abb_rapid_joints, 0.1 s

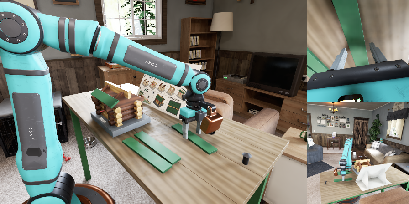R joints 26 1 113 0 66 74, 581 -250 23, 0 0 -100, 98 -17 0, 63. Camera 77 -614 405, 59 72 -37, 77 -64 -2
MoveAbsJ [25.7,1.1,113.3,0.1,65.6,74.3], vmax, fine, tool0;
g_MoveTo 63.1;

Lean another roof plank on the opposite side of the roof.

MoveAbsJ [25.6,1.4,114.0,0.1,64.5,74.3], vmax, fine, tool0;
